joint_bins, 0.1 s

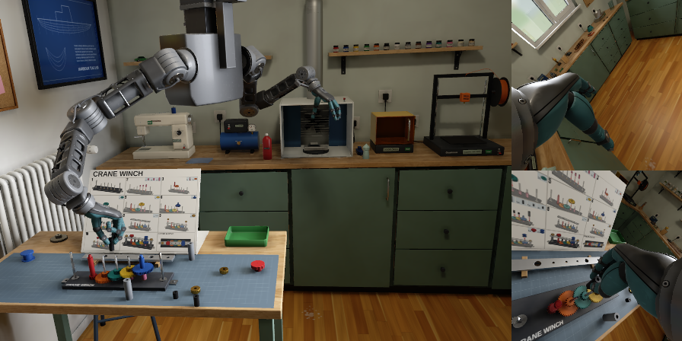R joints -50 47 41 75 100 -88 -125, 126 -633 136, 0 0 -100, 24 97 0, 5, tips 15 38 123, 24 58 125, 5 58 125, -10 43 56. L joints -39 28 50 144 56 -82 -1, 303 439 354, 0 0 -100, -100 0 0, 96, tips 15 12 123, 21 -106 124, 4 -106 125, -13 -107 122. Torso joints 568. Base. Camera 1159 -1285 660, -57 77 -28, 81 58 -5

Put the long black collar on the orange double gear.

132 131 124 119 127 125 120 0 128 128 128 128 128 128 128 128 128 128 128 128 128 128 128 128 128 128 128 255 128 128 128 128 128 128 128 128 128 128 128 128 128 128 128 128
